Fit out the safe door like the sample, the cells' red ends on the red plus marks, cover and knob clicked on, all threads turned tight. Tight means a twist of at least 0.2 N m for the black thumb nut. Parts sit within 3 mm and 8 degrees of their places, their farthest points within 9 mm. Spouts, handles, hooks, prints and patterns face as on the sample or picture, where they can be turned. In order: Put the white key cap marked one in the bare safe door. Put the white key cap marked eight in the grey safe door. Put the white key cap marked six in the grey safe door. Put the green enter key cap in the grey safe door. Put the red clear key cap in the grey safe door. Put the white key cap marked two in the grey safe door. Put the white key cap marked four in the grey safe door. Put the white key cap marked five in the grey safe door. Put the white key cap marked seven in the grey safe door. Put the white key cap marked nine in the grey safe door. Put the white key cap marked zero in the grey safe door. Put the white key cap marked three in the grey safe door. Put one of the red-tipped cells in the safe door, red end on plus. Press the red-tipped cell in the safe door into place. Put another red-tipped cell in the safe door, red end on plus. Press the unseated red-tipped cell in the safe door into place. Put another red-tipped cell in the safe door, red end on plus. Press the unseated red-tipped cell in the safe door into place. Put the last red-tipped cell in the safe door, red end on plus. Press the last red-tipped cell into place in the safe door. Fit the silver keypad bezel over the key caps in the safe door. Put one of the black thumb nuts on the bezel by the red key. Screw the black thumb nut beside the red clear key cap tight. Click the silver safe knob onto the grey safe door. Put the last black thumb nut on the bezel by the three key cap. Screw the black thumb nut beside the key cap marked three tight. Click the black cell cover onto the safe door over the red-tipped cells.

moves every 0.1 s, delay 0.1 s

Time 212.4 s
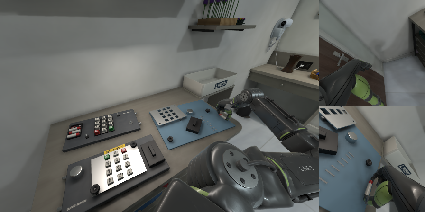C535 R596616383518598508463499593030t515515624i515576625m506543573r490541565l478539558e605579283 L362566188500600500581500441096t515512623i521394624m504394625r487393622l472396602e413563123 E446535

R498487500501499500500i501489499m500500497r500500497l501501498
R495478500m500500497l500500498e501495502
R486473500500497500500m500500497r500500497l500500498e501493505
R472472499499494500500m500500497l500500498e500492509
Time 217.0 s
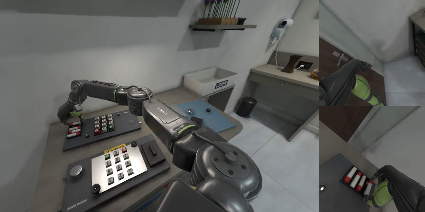C535 R389609360493598518407500463030t515515624i515576626m506545563r490542556l478542551e485562338 L362565188500600500581500441096t515512623i521394624m504394625r487393622l472396602e414561122 E446535

R500499500501499500500
R500501500
R501503500500499500500
R502504500
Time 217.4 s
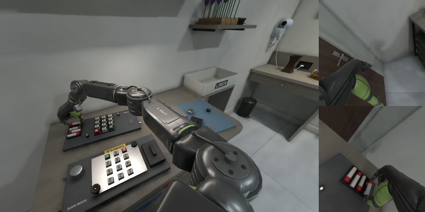C535 R388609360493598519407500462030t515515624i515576626m506545563r490542556l478542551e484562337 L362565188500600500581500441096t515512623i521394624m504394625r487393622l472396602e415561122 E446535

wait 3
Rt500505499i500495499
Rt500499500i500499500
Rt500498500i500502500
Rt500496500i500504500
Rt500495500i500506500m500499503r500499502l500499501
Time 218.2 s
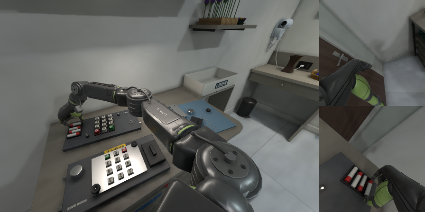C535 R389610360493598519407500462033t515514624i515577626m506545563r490542556l478542551e484563337 L362565188500600500581500441096t515512623i521394624m504394625r487393622l472396602e415561122 E446535

Rt500497500m500499506r500497503l501497503
Rt500499500m500498507r500499506l500499504
R501499500t500501500m500499507r500499504l501498504
R501497500r500500503l501499505
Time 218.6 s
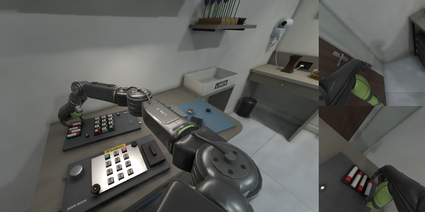C535 R389611360493598519407500462038t515510624i515583626m506544569r490540560l478540553e484563337 L362565188500600500581500441096t515512623i521394624m504394625r487393622l472396602e415561122 E446535

R501492500m500501503r500500502
R505488502499500500500r500500502l500500503
R512489505496500499500m500500501r500500502
R518493508494500498500r500500502e507496505
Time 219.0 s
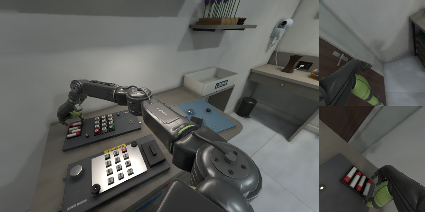C535 R389608360493598518408500462038t515511624i515583626m506544574r490540563l479539558e484562338 L362565188500600500581500441096t515512623i521394624m504394625r487393622l472396602e415561122 E446535

R521498510493500497500e507496505
R517503508495500498500r500500501e506501504
R509507503497500499500
R503508500
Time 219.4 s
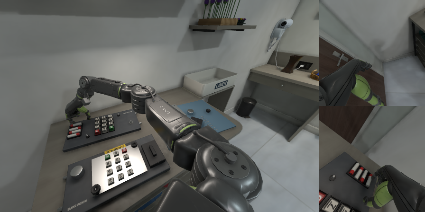C535 R396608363496599510407500462038t515511624i515583626m506543574r490540565l479539559e488562340 L362566188500600500581500441096t515512623i521394624m504394625r487393622l472396602e414563123 E446535

R502509500i500499500
R502509501
R502510501
R502511501
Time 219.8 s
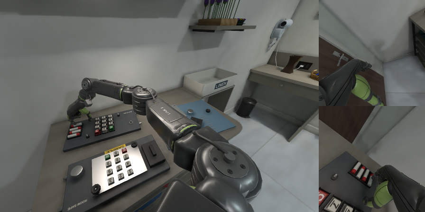C535 R396610364495599509407499462037t515511624i514583625m506543574r490540566l479539559e488564340 L362566188500600500581500441096t515512623i521394624m504394625r487393622l472396602e414563123 E446535

Ri501500500
hold
hold
Lm500501500
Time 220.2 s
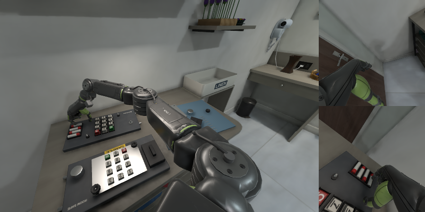C535 R396611364494599508407497462037t515511624i514582625m506543574r490540566l479539559e488564341 L362566188500600500581500441096t515512623i521394624m504394625r487393622l472396602e414563123 E446535

Li498500500m500515500r500508501l500501501
Ri501501501 Li496500500m500547485r500538496l502520507
Li495500500m501554465r502562471l505552498
Ri502501501 Lm502539454r503551451l507561471
Li498500500m502516466r503524453l505538452
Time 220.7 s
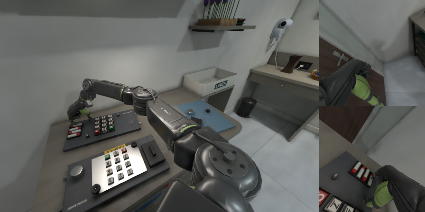C535 R396611364494599508407497462037t515511624i515582625m506543574r490540566l479539559e488564341 L362566188500600500581500441079t515512623i517394624m504441609r487436614l474423609e414563123 E446535

Ll502512465
Lr500500491l500499484
Ri501501501 Lr500500498
R501506501t500505500i500495500 Lt500489501i500511501r500500499l500499497
